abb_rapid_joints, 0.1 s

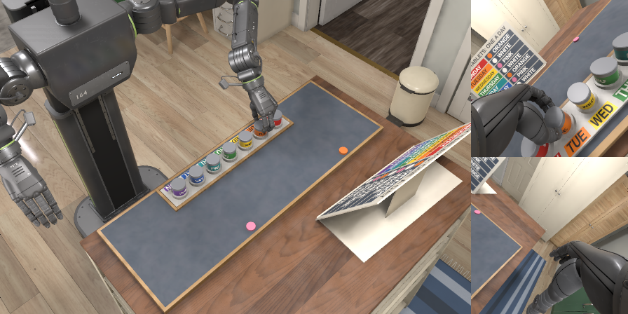R joints -8 120 25 114 101 -61 39, 471 -318 311, 0 0 -100, 100 0 0, 81, tips 13 -10 103, 18 89 104, 3 90 105, -11 90 102, -24 88 86. L joints 86 81 -98 126 54 -53 50, 463 303 70, 1 0 -100, -99 11 -1, 32, tips 12 -17 104, 21 -61 105, 6 -61 104, -8 -35 48, -18 -35 43. Torso joints 727. Camera 1142 -370 1106, -48 40 -78, 67 74 -3
T_ROB_R: MoveAbsJ [-7.5,119.9,25.2,114.4,101.3,-61.0,39.1], vmax, fine, tool0;
T_ROB_R: g_MoveTo 80.6;
T_ROB_R: Set_thumb [12.5,-10.4,103.3];
T_ROB_R: Set_index [17.7,89.0,104.3];
T_ROB_R: Set_middle [3.3,89.6,105.3];
T_ROB_R: Set_ring [-10.5,89.9,102.2];
T_ROB_R: Set_little [-23.7,87.8,85.8];
T_ROB_L: MoveAbsJ [85.8,81.4,-98.1,126.0,53.9,-53.4,50.3], vmax, fine, tool0;
T_ROB_L: g_MoveTo 31.7;
T_ROB_L: Set_thumb [11.5,-16.9,104.1];
T_ROB_L: Set_index [20.7,-61.4,104.9];
T_ROB_L: Set_middle [6.1,-61.0,104.2];
T_ROB_L: Set_ring [-8.2,-35.5,47.8];
T_ROB_L: Set_little [-18.3,-35.0,43.4];
Set_torso [727.0];

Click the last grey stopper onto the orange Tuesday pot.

T_ROB_R: MoveAbsJ [-8.0,120.2,25.4,114.1,101.4,-60.8,39.0], vmax, fine, tool0;
T_ROB_L: MoveAbsJ [84.5,80.8,-98.9,125.1,52.3,-52.1,51.2], vmax, fine, tool0;
T_ROB_L: g_MoveTo 16.7;
T_ROB_L: Set_thumb [17.7,-59.7,84.1];
T_ROB_L: Set_index [17.5,-37.5,97.0];
T_ROB_L: Set_middle [4.7,-40.0,96.3];
T_ROB_L: Set_ring [-8.2,-36.0,47.3];
T_ROB_L: Set_little [-18.1,-35.1,43.5];
